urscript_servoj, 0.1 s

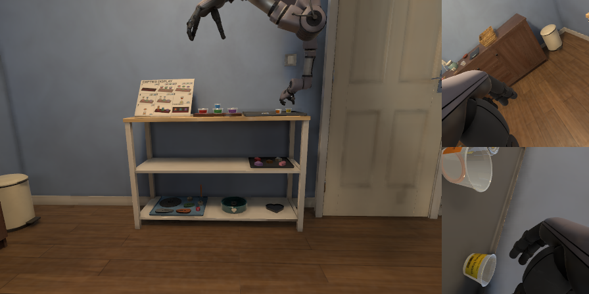R joints -56 16 58 -81 -54 110, -178 -548 875, -49 -66 -57, 80 -60 0, 52, tips 15 13 125, 23 80 126, 5 80 125, -11 40 66, -27 37 59. L joints -17 8 143 5 -89 7, 346 287 1141, 0 0 -100, -100 0 0, 96, tips 15 12 123, 26 -105 124, 5 -106 125, -16 -106 122, -40 -102 103. Torso joints 769. Base. Camera 279 1209 913, 3 -98 -20, -100 -2 -2
servoj([-0.9819, 0.2781, 1.0116, -1.4165, -0.9469, 1.9261]) # right
rq_move(117) # right
set_thumb([0.015, 0.013, 0.125]) # right
set_index([0.023, 0.080, 0.126]) # right
set_middle([0.005, 0.080, 0.125]) # right
set_ring([-0.011, 0.040, 0.066]) # right
set_little([-0.027, 0.037, 0.059]) # right
servoj([-0.2970, 0.1454, 2.4964, 0.0846, -1.5490, 0.1168]) # left
rq_move(0) # left
set_thumb([0.015, 0.012, 0.123]) # left
set_index([0.026, -0.105, 0.124]) # left
set_middle([0.005, -0.106, 0.125]) # left
set_ring([-0.016, -0.106, 0.122]) # left
set_little([-0.040, -0.102, 0.103]) # left
set_torso([0.769])
set_base([0.000, 0.000, 0.0000])

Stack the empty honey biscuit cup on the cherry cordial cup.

servoj([-0.9596, 0.2743, 0.9796, -1.4289, -0.9410, 1.9374]) # right
set_thumb([0.015, 0.014, 0.125]) # right
set_index([0.024, 0.080, 0.126]) # right
servoj([-0.2961, 0.1471, 2.4967, 0.0855, -1.5498, 0.1179]) # left
set_base([0.000, 0.000, 0.0001])
